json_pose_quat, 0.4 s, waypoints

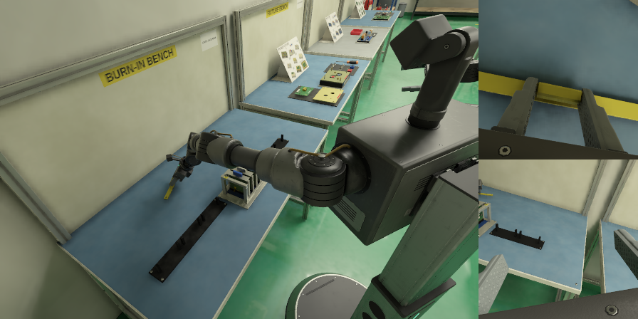R 427 -455 409, 71 67 -21, 69 -59 42, 110. L 708 567 29, 34 55 -77, 85 -53 0, 43. Base. Camera -250 579 842, 73 -28 -63, -40 -91 -6
{"right": {"position": [0.427, -0.455, 0.409], "rotation": [0.098, -0.640, -0.442, -0.620], "gripper": 0.110}, "left": {"position": [0.708, 0.567, 0.029], "rotation": [0.167, -0.821, -0.457, -0.299], "gripper": 0.043}, "base": [0.000, 0.000, 0.000]}

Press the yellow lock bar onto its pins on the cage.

{"right": {"position": [0.426, -0.455, 0.409]}, "left": {"position": [0.693, 0.538, 0.152], "rotation": [0.160, -0.830, -0.439, -0.304], "gripper": 0.033}}
